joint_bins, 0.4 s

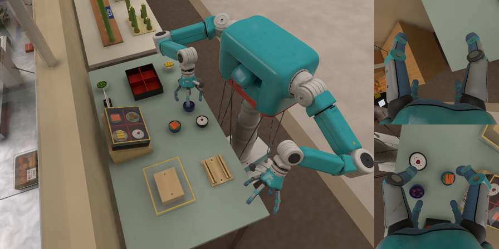R joints 70 40 -48 122 80 -96 124, 383 -77 186, 16 25 -95, 82 -57 -2, 95, tips 0 -54 123, 54 0 123, 0 54 123, -55 0 123. L joints 3 70 9 130 -128 87 -56, 414 466 154, 57 16 -81, 5 -99 -16, 126, tips 0 73 123, 73 0 123, 0 -73 123, -73 0 123. Torso joints 464. Base. Camera 805 621 1107, -29 -51 -81, -84 54 -3

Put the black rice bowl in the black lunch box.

147 98 82 128 119 132 140 193 128 128 128 128 128 128 128 128 128 128 128 128 129 128 127 128 127 128 129 255 128 128 128 128 128 128 128 128 128 128 128 128 129 128 128 128
